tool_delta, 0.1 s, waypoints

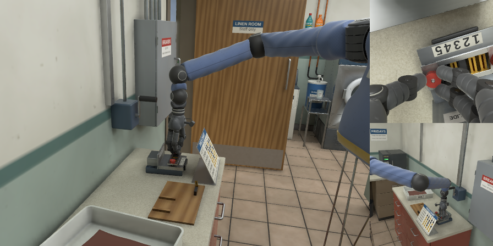R -22 565 1359, -1 100 0, -47 -1 -88, 13, tips 0 -18 176, 15 16 177, -15 17 178. Camera 650, 1 30 95, 100 -3 0

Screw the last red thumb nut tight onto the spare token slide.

R500501500500501548488t500510496i500494498m500490496
